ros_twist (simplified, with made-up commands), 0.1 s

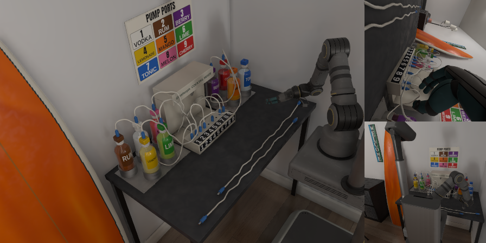R 444 -161 133, 88 5 -48, 10 95 30, 24, tips 13 21 104, 20 58 106, 6 57 105. Base. Camera -150 1048 1072, 56 -55 -62, -75 -65 -11

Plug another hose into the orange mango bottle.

twist: {linear: {x: -0.065, y: -0.190, z: -0.020}, angular: {x: 0.52, y: 0.75, z: -0.87}}
gripper: {position: 0.024}
thumb: {thumb_x: 0.000, thumb_y: 0.000, thumb_z: 0.000}
index: {index_x: 0.000, index_y: 0.000, index_z: 0.000}
middle: {middle_x: 0.000, middle_y: 0.000, middle_z: 0.000}
cmd_vel: {linear: {x: 0.000, y: 0.000}, angular: {z: 0.00}}
